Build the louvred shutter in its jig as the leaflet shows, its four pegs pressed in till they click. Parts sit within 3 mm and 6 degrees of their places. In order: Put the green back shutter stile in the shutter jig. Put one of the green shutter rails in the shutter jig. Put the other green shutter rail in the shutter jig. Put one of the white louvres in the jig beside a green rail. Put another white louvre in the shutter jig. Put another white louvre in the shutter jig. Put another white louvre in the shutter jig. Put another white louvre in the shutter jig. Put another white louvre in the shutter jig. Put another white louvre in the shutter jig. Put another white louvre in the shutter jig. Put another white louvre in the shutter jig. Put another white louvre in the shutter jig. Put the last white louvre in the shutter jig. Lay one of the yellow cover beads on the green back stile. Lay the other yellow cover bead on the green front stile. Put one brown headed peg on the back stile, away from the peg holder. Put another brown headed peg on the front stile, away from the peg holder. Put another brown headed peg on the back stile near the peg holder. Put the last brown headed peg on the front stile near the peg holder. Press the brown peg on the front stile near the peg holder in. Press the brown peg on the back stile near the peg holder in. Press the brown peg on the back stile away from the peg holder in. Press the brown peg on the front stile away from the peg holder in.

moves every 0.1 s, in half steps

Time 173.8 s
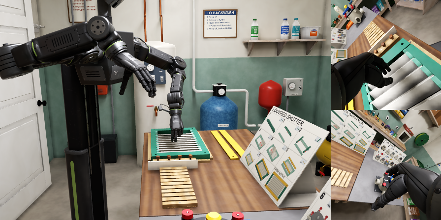C513 R479536451500600500595500468080t513490603i518589604m503590605r489590602l476588586e385513462 L506618589498598519494481598015t513474604i520447605m505447605r492466555l482468550e512532670

L491502356460500496500
L491502356460500496500
L491502356462500498500
L491506358463498497500
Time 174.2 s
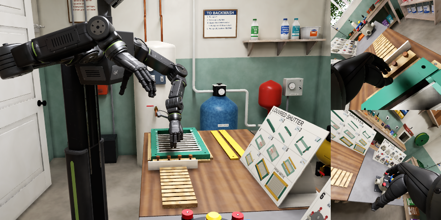C513 R479536451500600500595500468080t513490603i518589604m503590605r489590602l476588586e385513462 L505618564499600498494502600015t513474604i520447605m505447605r492466555l482468550e513542658

L491522367470498498500
L492538382477498497500
L494550419
L497554456
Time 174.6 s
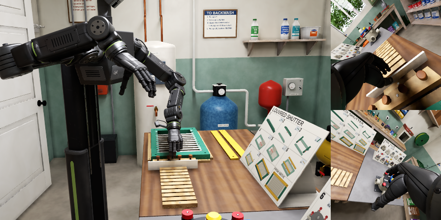C513 R479536450500600500595500468080t513490603i518589604m503590605r489590602l476588586e385513462 L504624546500599487493513599015t513474604i520447605m505447605r492466555l482468550e510553644

L500540486
hold
hold
hold
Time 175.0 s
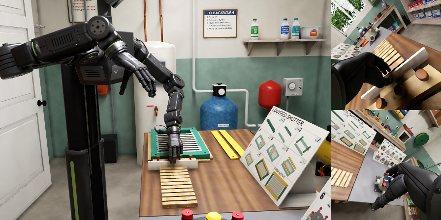C513 R479536451500600500595500468080t513490603i518589604m503590605r489590602l476588586e385513462 L504628545501599486493514599015t513474604i520447605m505447605r492466555l482468550e508556641

hold
Lt500497500i500502500m500503500
Lt500495500i500504500m500505500
Li500504500m500505500
Lt500495500i500504500m500505500
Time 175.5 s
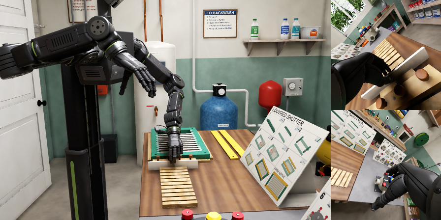C513 R479536450500600500595500468080t513490603i518589604m503590605r489590602l476588586e385513462 L504628545501599486493514599007t513471605i520450605m505451605r492466555l482468550e508556641

Lt500495500i500505500m500505500
Lt500495500m500506500
Lt500500499i500504500m500500499
Lt502483493i498507497m499508495r500500499l500499499
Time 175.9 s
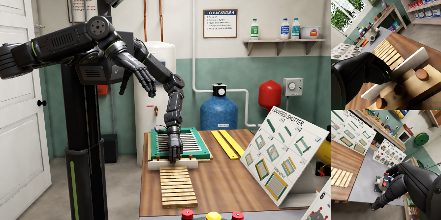C513 R479536450500600500595500468080t513490603i518589604m503590605r489590602l476588586e385513462 L504628545501599486493514599003t513469605i521454606m505454607r492466555l482468550e508556641

Lt504468483i496513493m499514491r500500498l500500498
Lt506459473i495519489m498520487l501500498
L499496501r500500498l501500498
L499474501t507462474r500500498l501500498
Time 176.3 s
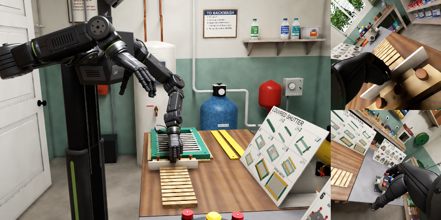C513 R479536451500600500595500468080t513490603i518589604m503590605r489590602l476588586e385513462 L504628545501599486493514599000t512466604i519454605m505454605r492466553l483467548e508556641

L499446504t507463475r500500498e522472509
L498414513503500500500r500500498l500500498e535454522
L499398531508500500500
L502418568518500502500r500500498l500500498
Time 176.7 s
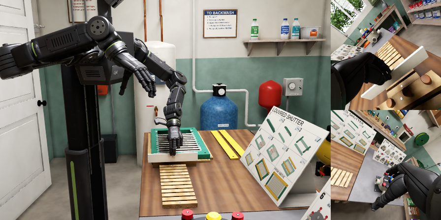C513 R479536450500600500595500468080t513490603i518589604m503590605r489590602l476588586e385513462 L505617546501599488493512599000t513466604i519454605m506454605r492466551l483467546e512550644

L504450605528502503500
L506482633537502503500r500500498l500499498
L507498646540500504500
L506504647542500504500
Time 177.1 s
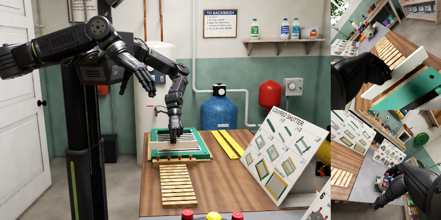C513 R479536451500600500595500468080t513490603i518589604m503590605r489590602l476588586e385513462 L506611565500600505493496600000t513466604i519454605m506454605r492466549l482466544e516540655

L506506647542500504500r499499499l500499499e499442565
L506506647542500504500e495444561
L507506649542500504500
L507506649542500504500
